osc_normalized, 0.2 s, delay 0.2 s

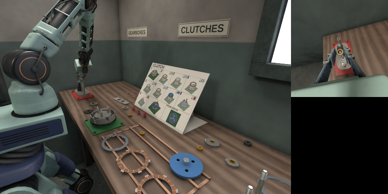R 301 566 146, -4 73 -68, 100 5 0, 29. Base. Camera 64 -641 417, 52 78 -35, 83 -56 0

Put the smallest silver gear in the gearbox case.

[0.000, -0.002, -0.028, -0.007, -0.001, 0.008, 0.70, 0.000, 0.000, 0.000]
